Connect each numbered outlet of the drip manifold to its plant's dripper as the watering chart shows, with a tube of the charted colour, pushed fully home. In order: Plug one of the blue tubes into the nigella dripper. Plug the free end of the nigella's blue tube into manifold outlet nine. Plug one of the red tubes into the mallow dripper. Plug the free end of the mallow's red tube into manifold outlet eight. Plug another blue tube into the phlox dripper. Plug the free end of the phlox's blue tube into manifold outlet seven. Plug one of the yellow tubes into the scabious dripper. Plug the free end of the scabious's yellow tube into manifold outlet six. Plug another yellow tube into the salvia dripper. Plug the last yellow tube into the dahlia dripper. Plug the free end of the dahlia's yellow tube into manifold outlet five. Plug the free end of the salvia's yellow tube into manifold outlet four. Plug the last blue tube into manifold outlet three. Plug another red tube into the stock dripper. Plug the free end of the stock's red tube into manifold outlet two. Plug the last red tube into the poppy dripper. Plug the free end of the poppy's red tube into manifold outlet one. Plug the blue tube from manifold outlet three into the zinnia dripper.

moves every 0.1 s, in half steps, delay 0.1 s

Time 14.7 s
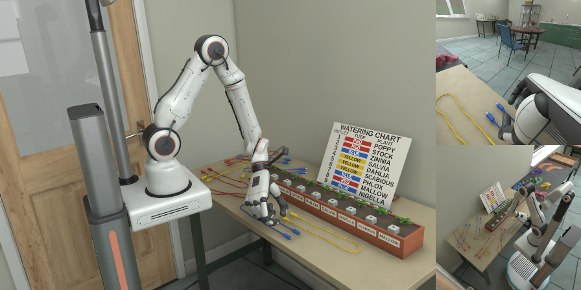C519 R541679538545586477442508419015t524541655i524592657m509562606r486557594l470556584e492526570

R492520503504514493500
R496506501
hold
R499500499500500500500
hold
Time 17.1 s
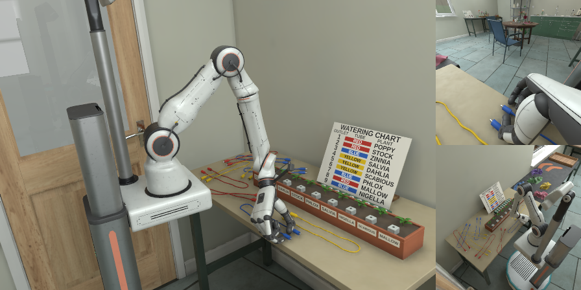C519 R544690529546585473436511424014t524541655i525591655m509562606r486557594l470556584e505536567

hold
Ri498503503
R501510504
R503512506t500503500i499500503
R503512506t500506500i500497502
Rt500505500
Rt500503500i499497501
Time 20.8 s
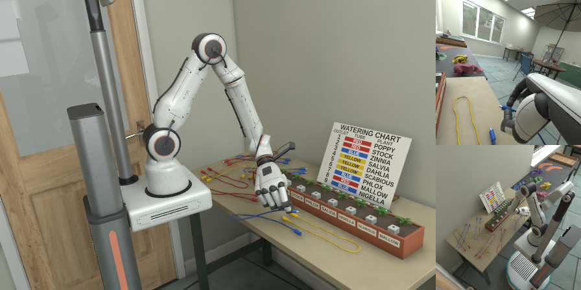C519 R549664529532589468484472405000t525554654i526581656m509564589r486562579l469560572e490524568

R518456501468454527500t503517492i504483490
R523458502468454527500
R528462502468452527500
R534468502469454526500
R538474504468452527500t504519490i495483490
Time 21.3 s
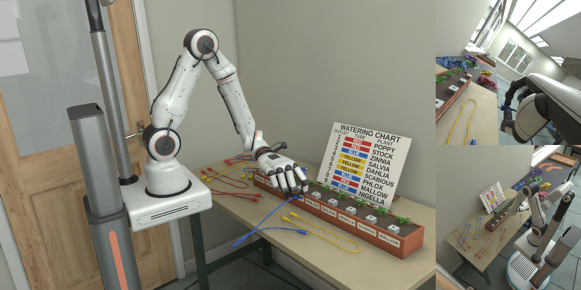C519 R555652529524586454536448422000t524554655i534580656m509565589r486562579l469560572e484520567

R544478504466450526500
R547484503469452523500
R551490505471450522500
R552494506471450522500
R554498505471448519500t506519490i495483489
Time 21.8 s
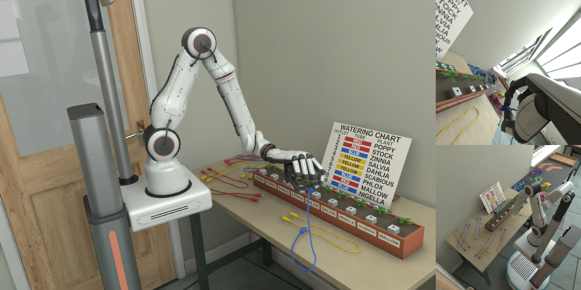C519 R567647529526576441576446465000t523554655i535579656m509565589r486562579l469560572e483519563

R552500503473446516500
R550500503473444516500
R542500502475444515500t507518491i503483489
R537502502479444513500
R531502502480444512500i501482488
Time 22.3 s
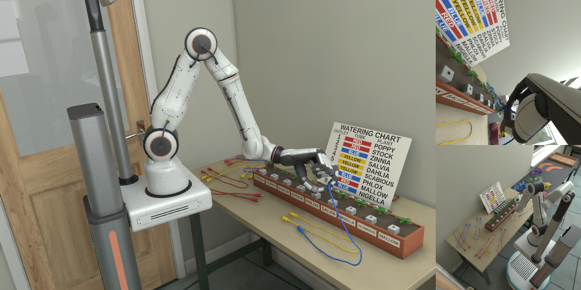C519 R583646530543565438589460521000t526555655i529581657m509565589r486562579l469560572e485519555

R527504501482446510500i494482487
R527508501483448509500
R527510501483448509500i504483489
R530516501483448509500
R531520499483448509500
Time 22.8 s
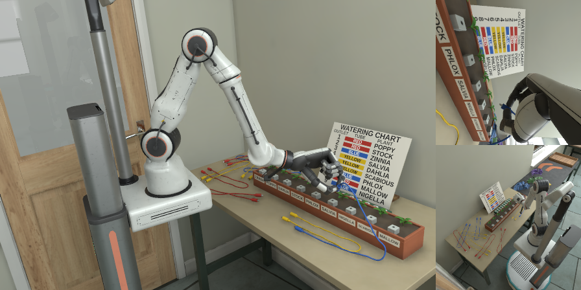C519 R592647532565559452570478568000t527554655i528581657m509565589r486562579l469560572e485519544

R531526499483450509500i498481487
R531532499486454509500
R527536501487460507500
R524536498489466506500
R516526498494478506500
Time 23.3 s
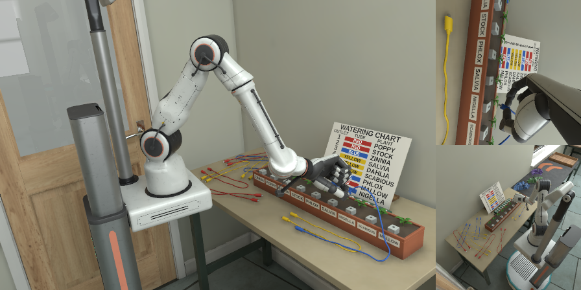C519 R601654533577558471538495592000t527555655i532581657m509565589r486562579l469560572e493526534

R506510500499490504500
hold
R497498500t504515493i498482488
Rt503511495i497487492m500500499
Rt501508496i498491494l500500499
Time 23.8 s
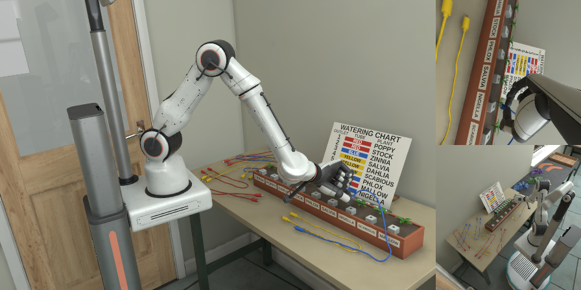C519 R604658534578559480525500597000t527555655i531581657m509565589r486562579l469560572e496529532

Ri501492495
Ri501492495l501500500
Rm500500501
hold
hold
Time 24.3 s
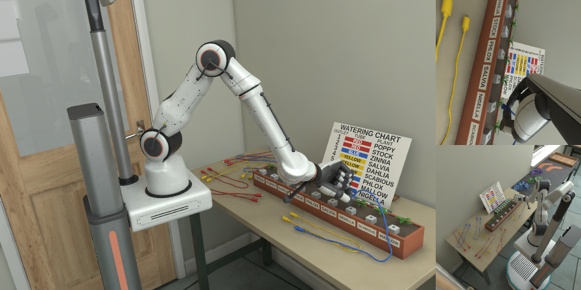C519 R604659534578559480525500597000t527554655i526581656m509564588r486562578l469560571e497529532

hold
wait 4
R499498499496500487500
R501500493494500475500t500508497
R500502489494500472500t500509496i502490494r500500501
R501500487492500473500t500511495i502488493l500500501
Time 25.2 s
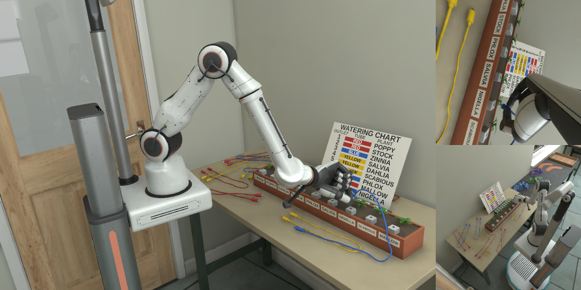C519 R605658533584549478525500597000t527554655i526581656m509565589r486562579l469560571e498531531

R498500493495500482500t501513494i503487492
R499500499t501514493i503485491
Ri503486491r499500499
R499498501499500499500t500509496i501490494m500500499l501500499
Rt500507497i502491495
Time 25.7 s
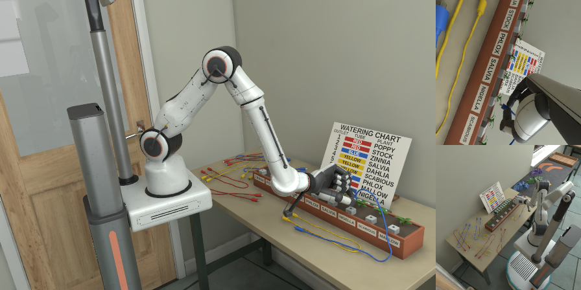C519 R605658531589540477525500597000t526554655i526581656m509565589r485561579l468560572e501534529

Ri502491494l501500500
hold
hold
R492508500
R486518500i501491495m500500501
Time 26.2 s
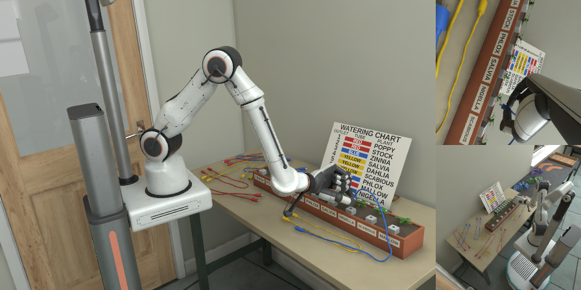C519 R605658531589539477525500597000t526554655i526581656m509564588r485561579l468560572e501534529

R489518500t499506497i501492495
R496512501t499506498
R499506501i501493496
R500502503
R497502503t501507497i502491495
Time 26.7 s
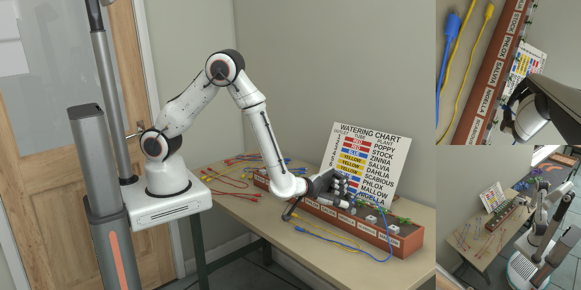C519 R604662531589539477525500597000t525554656i526581656m509564589r485561579l468560572e503536528

R494504503t501509496i502490494
R492504503t501507497i502491495
R490506504t501508496i502490494
Rt501510496i502489494
Rt502511495i503488493
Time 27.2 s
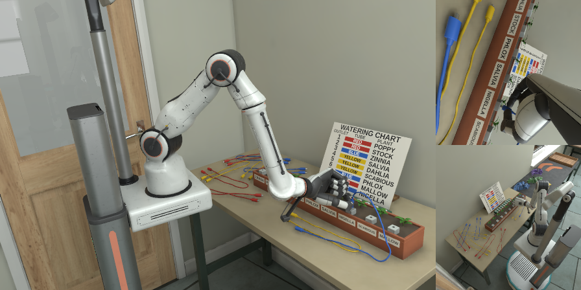C519 R603662532589539477525500597000t524553656i526581656m509565589r485561579l468560572e503537528

R496502501t502513494i503486492
hold
Ri502486491
Rt503513494
hold
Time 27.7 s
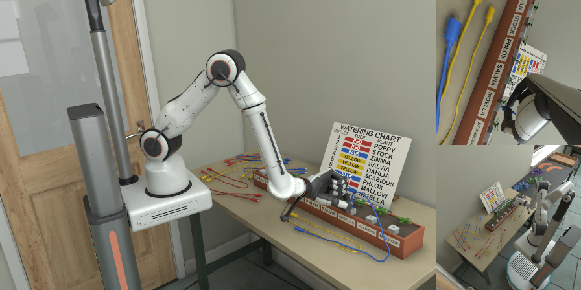C519 R603663532589539477525500597000t524554656i526581656m509565589r485561579l468560572e503537528

R496500501t504520490i504480487m500499501r500500501l501499501
R492500503t505526485i506474482
R490502502t505527485
R492502500i505473481m500500499r500500499
R493504502
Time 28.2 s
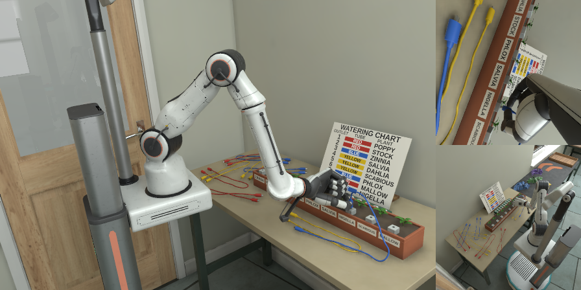C519 R602663533589539477525500597000t524554656i526581656m509564590r485561580l469559573e503537528

R493508502
R493512502
R492516500
R492516500
R491516497
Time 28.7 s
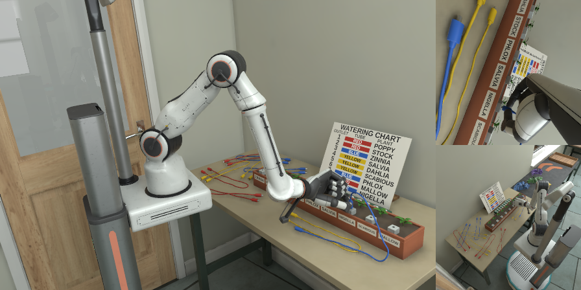C519 R602663533589538477525500597000t523554656i526581656m509564589r486561580l469559572e504537528

R490516499
R489516500
R490516502t506528482i506474484l500501500
R493516502
hold
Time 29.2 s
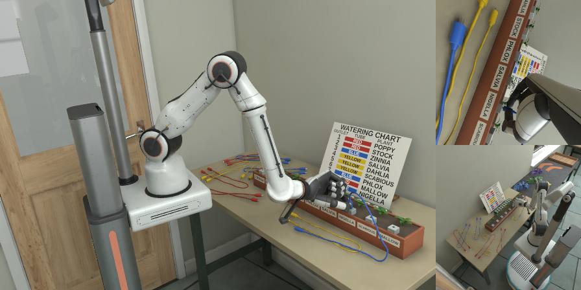C519 R602664533589539477525500597000t521555656i525582657m509564589r486561579l468559572e504538528

R494512500
R494506500
R494500500
R494498500i506473482
hold
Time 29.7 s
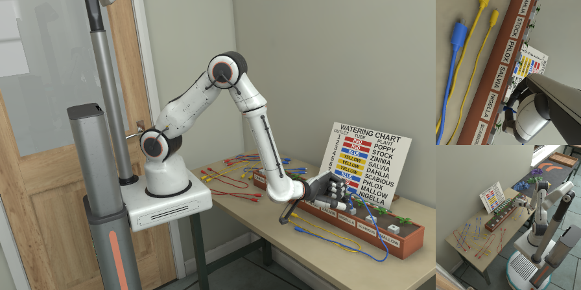C519 R602665533589539477525500597000t521555655i525582658m509564589r486561579l468560572e505538527

hold
Rt504514493i503485492
Rt499500500i499500500
R497500500t500499500i500501500
Rt500498500i500502500
Rt500497500i500502500
Rt500497500i499503500
Rt501495499i499502499m500499506r500498505l501497503
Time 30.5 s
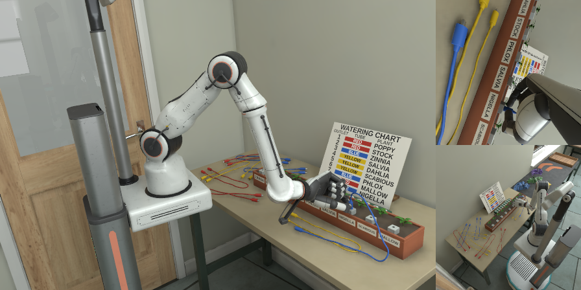C519 R602665533589539477525500597000t521554656i526584658m509564589r486561579l468560572e505538527

R497498500t502496499i500500499m500499508l501498504
Rt502498499m500499508r500498509l501497508
Rt502500500r500498507l501499505
Rt501499500i500501499m500500503r500500505
Rm500500503r500500503l501500502
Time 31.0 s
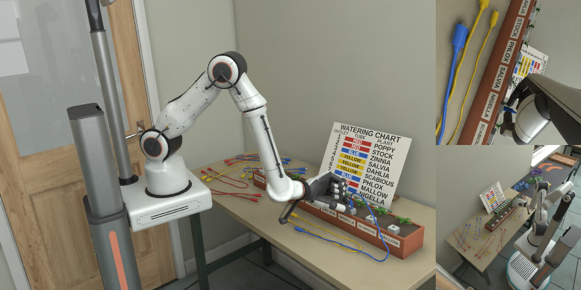C519 R602665533589539477525500597004t523549654i525586657m509562597r486558587l469556579e505538527

R492496503t500495500i499504500m500500503r500500503l501500502
R477492506t500493500i499506500m500500503l500500502
R466488509m500500503r500499502l500500503
R463486509m500500503
R465486508m500500503
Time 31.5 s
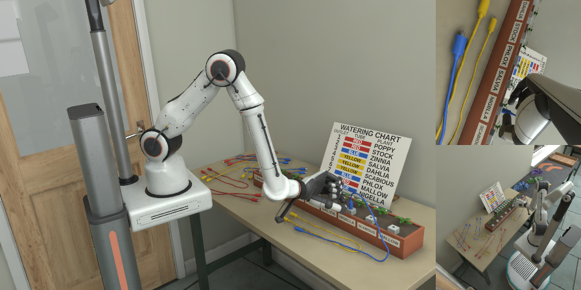C519 R597664534589540477525500597013t524542654i524592657m509562602r486557593l469556583e503536528

R465488508
R462476502507502510500
R455456492522506527500
R453448482530510541500
R459464482532512548500
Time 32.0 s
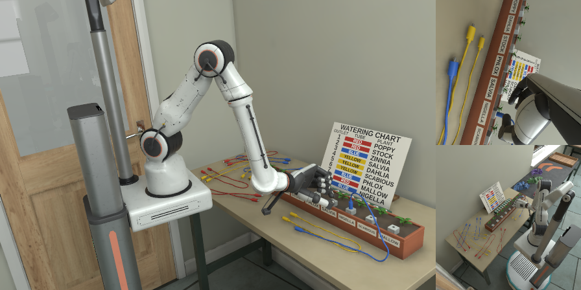C519 R587658535585549478527495596015t524541655i524593657m509562605r486557594l469556585e493527530

R467482482532514548500
R474496483532514548500
R477506486529512548500
R481514488529512548500
R483520489529514548500
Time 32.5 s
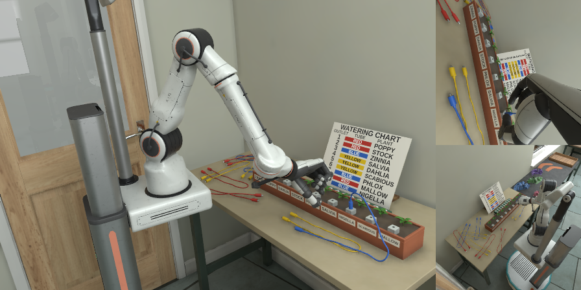C519 R576656531554584491543482589015t524541655i524593657m509562605r486557594l469556585e481519531

R487524490528514546500
R489528492526514548500
R490532493529514550500
R491536492528514552500
R493540493528514552500
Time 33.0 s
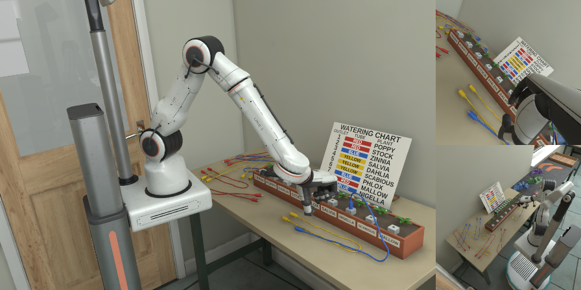C519 R570664530512598513562483577015t524541655i524593657m509562605r486557594l469556585e490526524

R491542494528514549500
R490544496523514545500
R489544495519512538500
R487546496516510529500
R487538496510506521500
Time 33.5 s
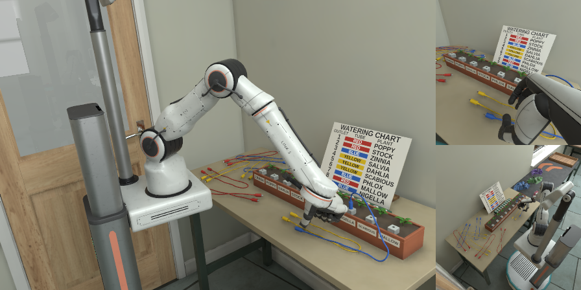C519 R566676530473589537575496566015t524541655i524593657m509562605r486557594l469556585e504544514

R493520499504502510500
R499504501
hold
hold
hold
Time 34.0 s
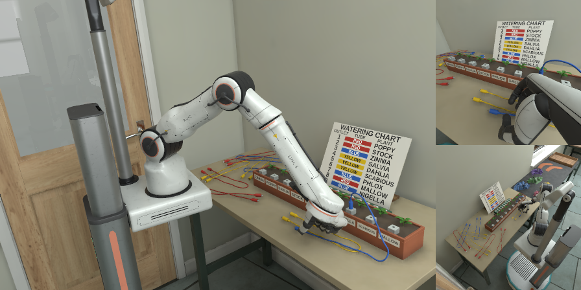C519 R564681529465583542577500564015t524541655i524593657m509562605r486557594l469556585e507551511

R485510519503498497500t501505500i501495500
R471522536508494494500t501504499i501496499m500500499r500500499l501500499
R465528542511492494500t500502500i500498500m499500500r500501500l501499500
R468526536510494493500t500500499i500498499
R479524522t501505498i501493497m500500497r500501497l500500498
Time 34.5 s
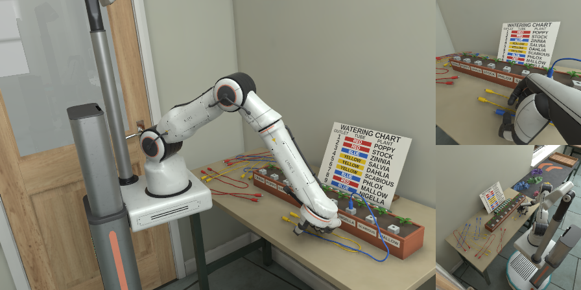C519 R560685536466583545574494567009t524545654i525589656m509562605r486557593l470556584e509553512

R492522509t500501500i500499500m500500501r500499500l500500501
R499520501501500501500t500503499i500496499m500500499r500500499l500500499
R500514500t499498502i499502502m500500502r500500502l500500501
Rr500500501
Rt499500502i500499501
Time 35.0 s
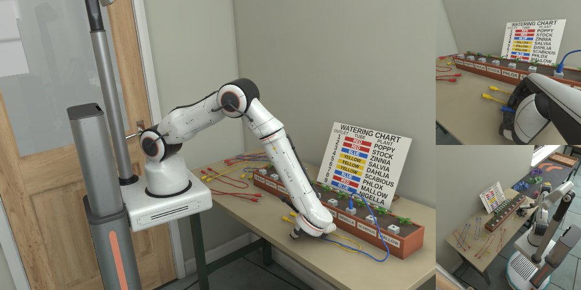C519 R557691538467582547573491568004t525548653i525586655m509561604r486557593l470555584e510557511

Rt499503501i500496501m500501501
Rt499503501
Rt499503501i500501500
R496506501t499503501i500501500
R496506501500500500500
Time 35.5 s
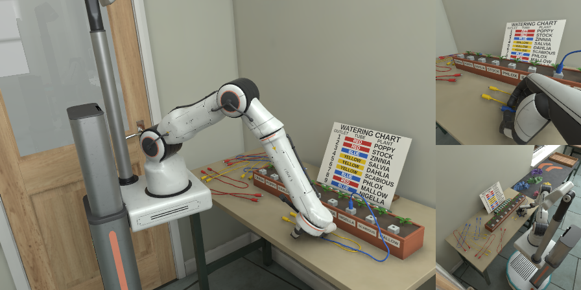C519 R558690538467582547573491568001t526551654i525585656m509562605r486557594l469555584e510556511

Rt498502501
Rt498502500
Rt498502500
Rt498502500
Rt498502501
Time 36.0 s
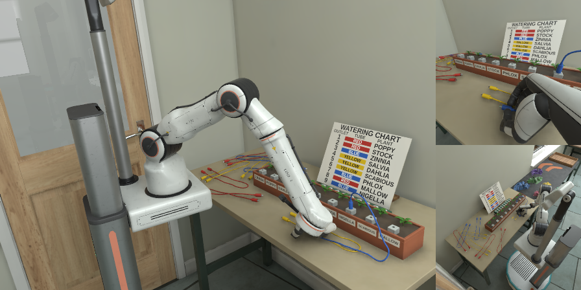C519 R558691538467582547573491568000t526554654i526586656m509562605r486557594l469555584e510556511

Rt499502499i500496499m500500499r500500499l501500499
Rt500507496i502490496m500499495r500500496l501501496
Rt500512493i502486493
Ri502487494m500500495r500500496l501501496
Rm500500495r500500496l501501497
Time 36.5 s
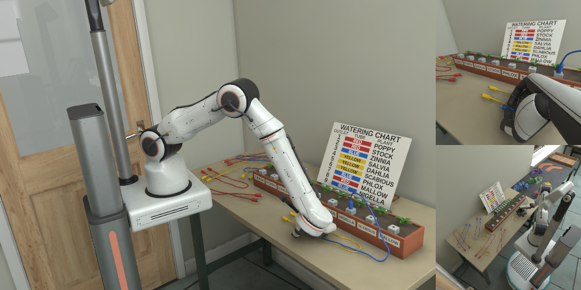C519 R558691538467582547573491568000t526556653i526584655m509561601r486557590l470556581e510557511

Rr500500496l501501497
Rm500500496r500501496l500501497
Rm500500496r500501496l500501497
R496502501t501513493i503486493m500500496r499501496l500501497
R496496501t501515493i503484493m500501496r499501496l500501497
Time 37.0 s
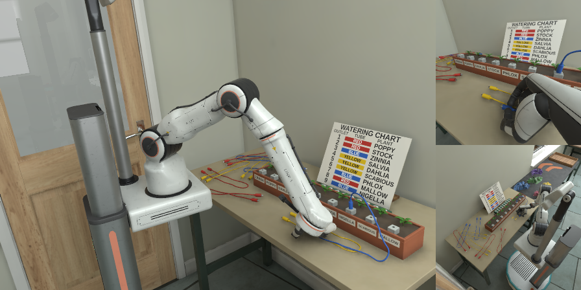C519 R558691538467582547573491568000t526556653i526584655m509562595r486558585l470558576e510556511

R496488501t501515492
R497472500t501514493i502485493m500502498r500502498l500501498
R500456500499500499500t501510495i502489495m500502498r500502498l500501498
R508426500493506490500t500507496i501492496m500502498
R517402500486514480500t501510495i502490495m500500499r499502499
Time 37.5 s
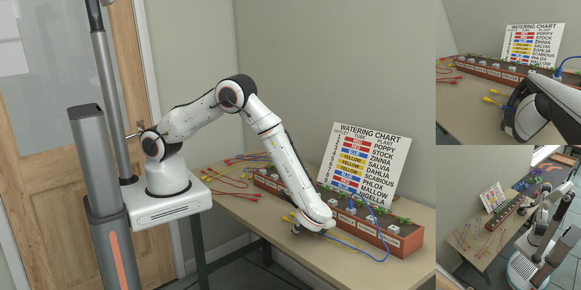C519 R557685538467582546573491567000t525555654i526583656m509564589r486560580l469560572e508552512

R520394500483518475500t501512494i502488494
R517400500480520472500t501514492i502487493l500499501
R525404502477522469500t502516491i503485492
R537408505474526466500t502517491i503484491
R551416508471528464500i503483491l501500500
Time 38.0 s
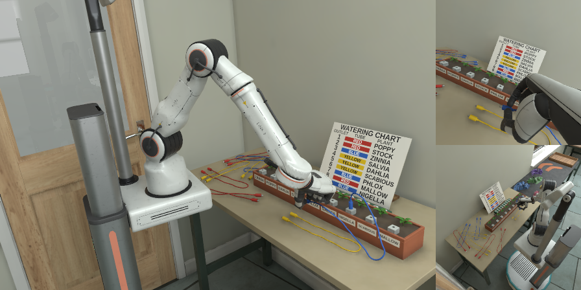C519 R565660537496594534581484556000t525555654i526583656m509564588r485561579l468559572e488525525

R562432510468526464500
R570450512471526467500
R570464512474524472500
R564478512477518478500
R562482513477516481500
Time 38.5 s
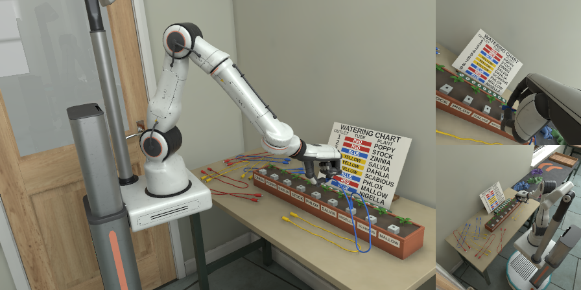C519 R584643538529596504587472541000t525555654i526583656m509564588r485561579l468559572e473514540

R560486510480516483500
R557488510480514486500
R557490510481514488500
R557490510481512490500
R555492509481512490500
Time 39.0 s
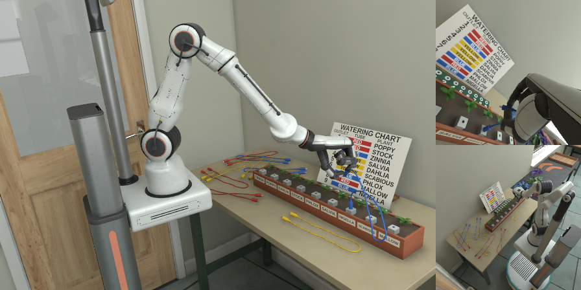C519 R600639539540590482589468534000t525555654i526583656m509564588r485561579l468559572e477515545

R555494512481512493500
R555498512482512496500
R555500512482512496500
R554506513482514499500
R554512513482514502500
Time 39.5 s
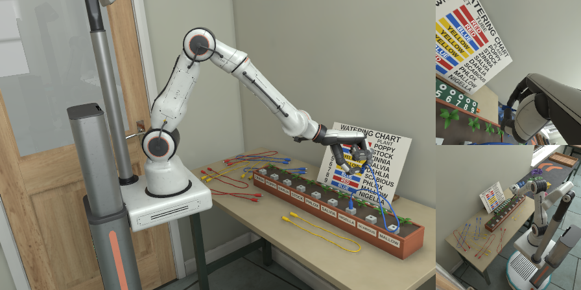C519 R615638541539584463591470528000t525555654i526583656m509564588r485561579l468559572e486520550

R553518515482512502500
R551526513480514503500
R551534516479516507500
R548548516479516510500
R546564516478518515500
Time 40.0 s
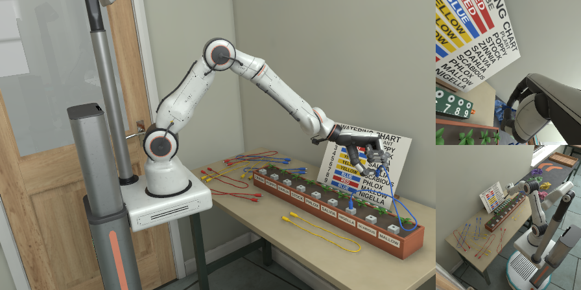C519 R628642543530580447595478521000t525555654i526583656m509564588r485561579l468559572e500530558

R538578512478518515500
R528588511479518516500
R517584505483516514500
R507574501487510510500
R501548499492504506500
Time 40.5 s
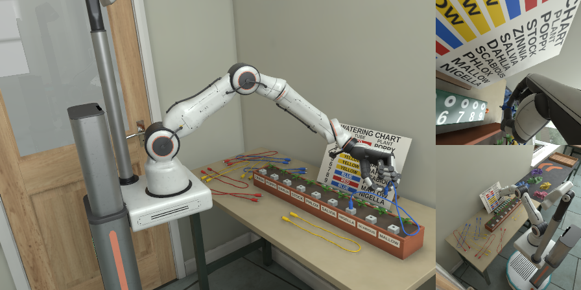C519 R637664546505571430600498505000t525555654i526583656m509564588r485561579l468559572e518555568

R500522497496502501500
hold
R499502499t501514493i502487494
Rt501509495i502491496m500501499r500501499l500501499
R499500499499500499500t500507496i501493497
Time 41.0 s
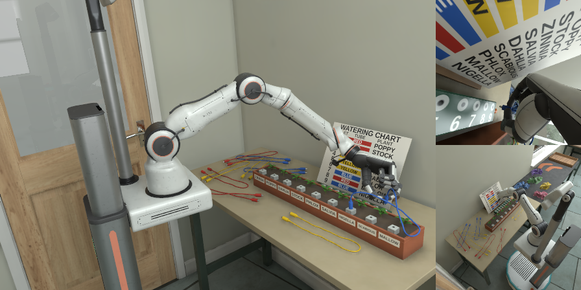C519 R637670546501569427600501502000t525555654i526583656m509564588r485561579l468559572e521562569

Rl501500500
Rm500499501
hold
R497502500
R494510497t501507497i501494497r500499501
